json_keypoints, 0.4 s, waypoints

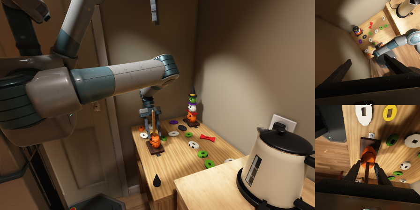R 504 5 93, -3 -50 -86, 100 -7 0, 54. L 612 181 713, 6 -3 -100, -48 -88 0, 128. Base. Camera 253 -659 577, 36 85 -38, 92 -40 -3
{"right": {"points": [508.2, 65.4, 196.4, 467.3, 7.7, 92.7, 541.0, 2.8, 92.7]}, "left": {"points": [605.0, 185.5, 832.6, 577.0, 116.4, 712.9, 647.8, 246.3, 712.8]}, "base": [0.0, 0.0, 0.000]}

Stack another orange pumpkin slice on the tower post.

{"right": {"points": [507.9, 64.8, 193.3, 462.0, 7.5, 89.4, 546.6, 1.8, 89.7]}, "left": {"points": [605.0, 185.4, 832.7, 576.9, 116.4, 713.0, 647.7, 246.3, 712.9]}, "base": [-0.2, 0.0, 0.000]}
